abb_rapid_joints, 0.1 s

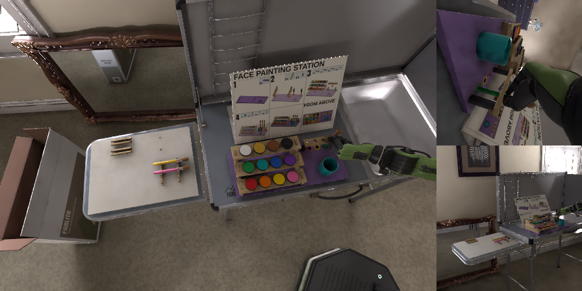R joints -15 48 100 -15 -24, 516 -450 879, 66 -63 -42, 70 71 3, 1, tips 15 35 124, 16 56 125, 6 45 63, -10 43 56. Torso joints 717. Base. Camera 707 81 1691, 20 -35 -91, -89 -45 -2
MoveAbsJ [-14.6,47.6,99.5,-15.1,-24.0], vmax, fine, tool0;
g_MoveTo 0.6;
Set_thumb [14.8,34.7,123.7];
Set_index [16.1,55.6,125.3];
Set_middle [6.3,44.9,63.1];
Set_ring [-9.9,43.5,55.7];
Set_torso [716.8];
Set_base [0.0,0.0,0.0];

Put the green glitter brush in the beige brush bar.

MoveAbsJ [-14.6,47.5,99.4,-15.0,-24.1], vmax, fine, tool0;
Set_thumb [15.1,33.7,123.7];
Set_index [16.0,55.8,125.3];
Set_middle [6.3,44.9,63.0];
Set_ring [-9.9,43.6,55.8];
